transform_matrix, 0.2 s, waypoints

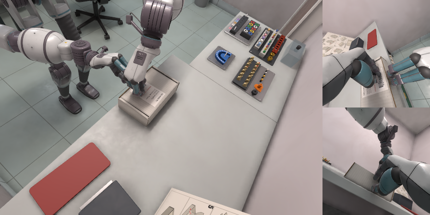R 631 -100 890, 91 0 -42, 42 0 91, 16, tips 21 40 154, 29 76 154, 6 76 154. L 695 -129 932, 12 12 -99, -20 98 9, 0, tips 18 -47 151, 31 -58 152, 6 -63 154. Base. Camera 926 -480 1498, -18 50 -85, 80 58 18
right matrix: 0.001 0.423 0.906 0.631 1.000 0.001 -0.002 -0.100 -0.002 0.906 -0.423 0.890; gripper: 0.016; thumb: 0.021 0.040 0.154; index: 0.029 0.076 0.154; middle: 0.006 0.076 0.154
left matrix: -0.972 -0.202 0.124 0.695 -0.187 0.975 0.118 -0.129 -0.145 0.091 -0.985 0.932; gripper: 0.000; thumb: 0.018 -0.047 0.151; index: 0.031 -0.058 0.152; middle: 0.006 -0.063 0.154
base: 0.000 0.000 0.000

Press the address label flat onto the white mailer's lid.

right matrix: 0.002 0.423 0.906 0.631 1.000 0.001 -0.002 -0.100 -0.002 0.906 -0.423 0.889; thumb: 0.022 0.040 0.154
left matrix: -0.973 -0.200 0.119 0.683 -0.185 0.975 0.123 -0.128 -0.140 0.097 -0.985 0.922; thumb: 0.019 -0.048 0.151; index: 0.033 -0.066 0.155; middle: 0.006 -0.064 0.154
